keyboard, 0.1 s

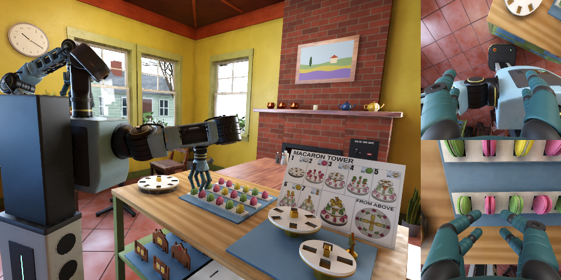R -41 374 1023, 0 100 0, 74 0 -67, 30, tips 19 -23 131, 19 24 131, -19 24 131, -19 -24 131. L -565 -2 949, 0 100 0, 94 0 -35, 112, tips 19 66 131, 19 -66 131, -19 -66 131, -19 66 131. Base. Camera 451, 0 14 99, 100 -3 0

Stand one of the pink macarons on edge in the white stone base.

R> f9
